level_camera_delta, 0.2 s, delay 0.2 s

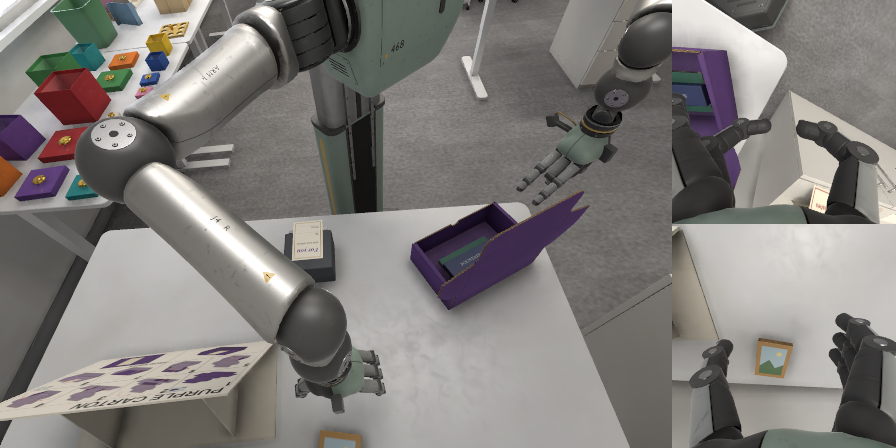R -64 646 109, 1 100 0, 99 -1 16, 119, tips 0 -72 145, 23 65 147, 0 65 147, -23 64 147. L 453 619 522, 0 100 0, 90 0 43, 26, tips 0 22 129, 23 -102 129, 0 -21 130, -23 -102 129. Base. Camera 1566, -9 81 58, 99 11 0

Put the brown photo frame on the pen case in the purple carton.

R494512445500529500486t500509501i500494500m500494500r500495500 L500500500500500500501t500500501i500500501m500500500r500500500 B500500500
